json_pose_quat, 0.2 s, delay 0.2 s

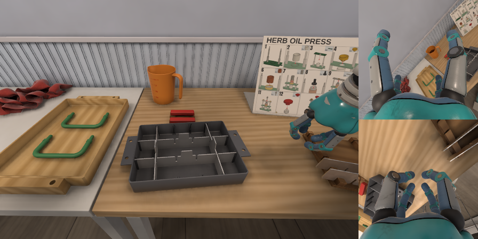R 286 -393 119, 23 -13 -97, -83 49 -26, 24, tips 0 -19 123, 19 0 123, 0 19 123, -19 0 123. L 419 135 588, 69 -67 -29, -65 -74 16, 126, tips 0 73 123, 73 0 123, 0 -73 123, -73 0 123. Base. Head -20 38. Camera 157 -29 362, 74 -27 -62, -34 -94 0
{"right": {"position": [0.286, -0.393, 0.119], "rotation": [0.068, -0.495, 0.859, -0.113], "gripper": 0.024, "thumb": [0.000, -0.019, 0.123], "index": [0.019, 0.000, 0.123], "middle": [0.000, 0.019, 0.123], "ring": [-0.019, 0.000, 0.123]}, "left": {"position": [0.419, 0.135, 0.588], "rotation": [0.268, 0.766, -0.240, 0.532], "gripper": 0.126, "thumb": [0.000, 0.073, 0.123], "index": [0.073, 0.000, 0.123], "middle": [0.000, -0.073, 0.123], "ring": [-0.073, 0.000, 0.123]}, "base": [0.000, 0.000, 0.000], "head": [-0.349, 0.665]}

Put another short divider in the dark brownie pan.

{"right": {"position": [0.255, -0.444, 0.120], "rotation": [0.044, -0.365, 0.927, -0.076], "ring": [-0.020, 0.000, 0.123]}, "base": [0.000, 0.000, 0.001], "head": [-0.348, 0.664]}
